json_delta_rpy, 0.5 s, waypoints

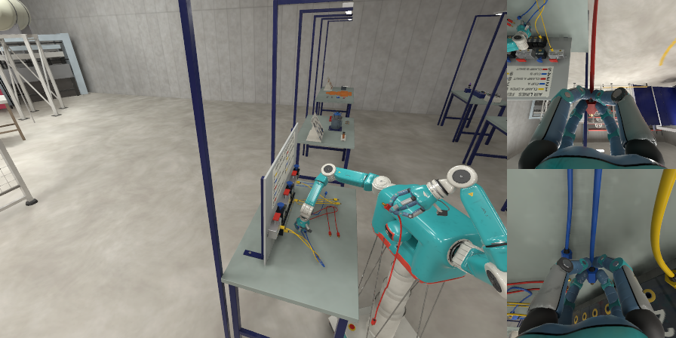R 450 -426 48, 5 -24 -97, 80 -57 18, 14, tips 0 -9 122, 10 0 122, 0 18 122, -16 0 122. L 376 196 681, 60 -32 -73, -12 87 -48, 11, tips 0 8 120, 9 0 122, 0 -17 123, -16 0 123. Base. Camera 965 784 1230, -14 -86 -48, -98 18 -2

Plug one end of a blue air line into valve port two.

{"right": {"position": {"x": 2.5, "y": 2.5, "z": 15.2}, "rotation": {"roll": 0.0, "pitch": 0.0, "yaw": 14.6}, "grip": 0.00, "thumb": {"thumb_x": 0.0, "thumb_y": 19.1, "thumb_z": -13.0}, "index": {"index_x": -26.2, "index_y": 0.0, "index_z": -20.1}, "middle": {"middle_x": 0.0, "middle_y": -27.0, "middle_z": -17.0}, "ring": {"ring_x": 27.1, "ring_y": 0.0, "ring_z": -17.9}}, "left": {"position": {"x": 0.0, "y": 0.0, "z": 0.1}, "grip": 0.00, "thumb": {"thumb_x": 0.0, "thumb_y": -24.5, "thumb_z": -20.4}, "index": {"index_x": -36.7, "index_y": 0.0, "index_z": -36.9}, "middle": {"middle_x": 0.0, "middle_y": 39.7, "middle_z": -36.1}, "ring": {"ring_x": 39.8, "ring_y": 0.0, "ring_z": -35.2}}}
